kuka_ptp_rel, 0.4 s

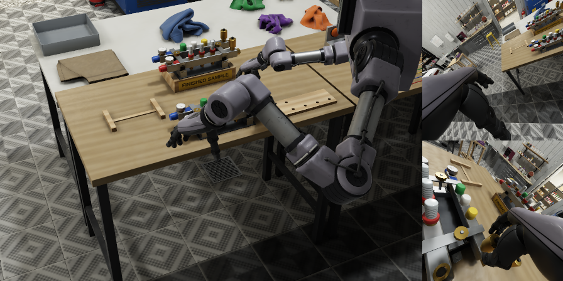R joints -20 32 105 7 -53 42, 387 -464 110, 0 1 -100, 91 -41 0, 43, tips 14 18 124, 23 75 125, 5 76 125, -11 40 64, -27 38 57. L joints 23 63 119 80 -86 -3, 480 400 458, 0 0 -100, -82 57 0, 96, tips 15 12 123, 26 -105 124, 5 -106 125, -16 -106 122, -40 -102 103. Torso joints 704. Base. Camera 334 1490 1335, 8 -79 -61, -99 -10 -1

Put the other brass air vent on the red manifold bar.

R: PTP_REL {A1 -0.10, A2 0.29, A3 0.35, A4 0.14, A5 -0.25, A6 0.20}
R: GRIP(41.7)
R: SET_middle({middle_x 0.0, middle_y -1.0, middle_z 0.0})
R: SET_ring({ring_x 0.2, ring_y -0.2, ring_z 1.1})
R: SET_little({little_x 0.2, little_y -0.5, little_z 1.0})
